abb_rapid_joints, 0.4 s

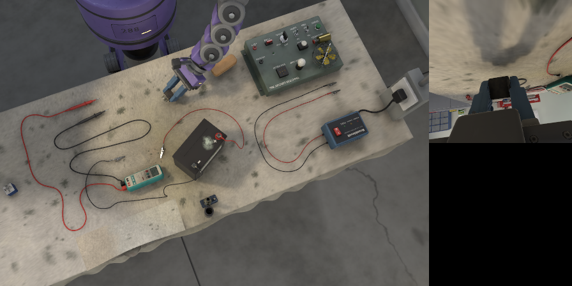R joints -28 18 -31 30 11 10 -49, 403 61 38, 26 -69 -68, 94 35 -1, 28. Torso joints 200. Camera 907 9 1303, -24 11 -97, 27 96 4
MoveAbsJ [-27.5,17.8,-31.5,30.2,10.6,10.0,-49.4], vmax, fine, tool0;
g_MoveTo 27.7;
Set_torso [199.6];

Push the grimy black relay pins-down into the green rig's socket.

MoveAbsJ [-31.0,14.2,-21.4,30.4,4.4,10.1,-56.0], vmax, fine, tool0;
g_MoveTo 0.4;
